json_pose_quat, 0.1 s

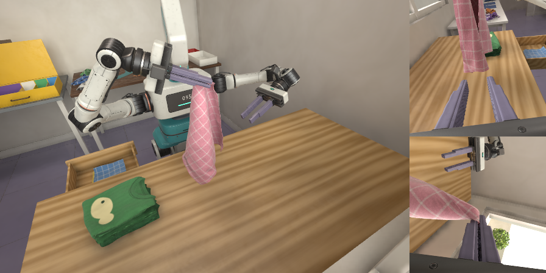R 509 -62 1237, 30 87 -38, 13 36 92, 2. L 458 139 1029, 12 -90 -41, -99 -13 0, 36. Base. Camera 1014 -312 1450, -74 34 -59, 45 89 -6
{"right": {"position": [0.509, -0.062, 1.237], "rotation": [0.092, 0.140, 0.820, 0.548], "gripper": 0.002}, "left": {"position": [0.458, 0.139, 1.029], "rotation": [0.358, 0.633, -0.552, 0.408], "gripper": 0.036}, "base": [0.000, 0.000, 0.000]}

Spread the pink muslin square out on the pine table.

{"right": {"position": [0.505, -0.060, 1.237], "rotation": [0.066, 0.101, 0.825, 0.552], "gripper": 0.000}, "left": {"position": [0.454, 0.137, 1.032], "rotation": [0.371, 0.620, -0.560, 0.406]}}
